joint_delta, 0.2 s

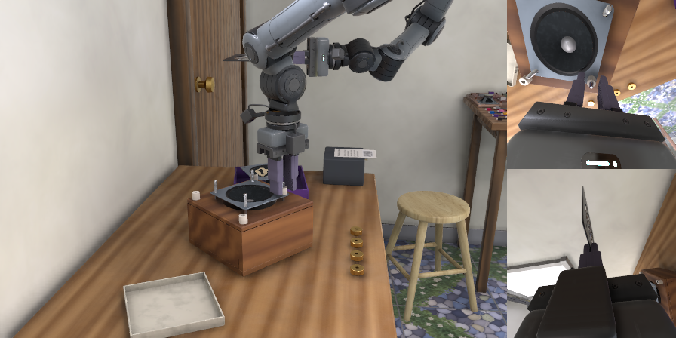R joints 20 43 -76 116 51 -18 117, 505 -99 345, 95 32 0, 0 0 -100, 1. L joints 62 48 -93 96 -67 -21 -81, 419 264 137, 0 0 -100, -58 -81 1, 26. Torso joints 608. Base. Camera 219 1211 508, 25 -91 -33, -97 -26 -2

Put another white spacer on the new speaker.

R500500500499501502500499 L505504503509491502507500
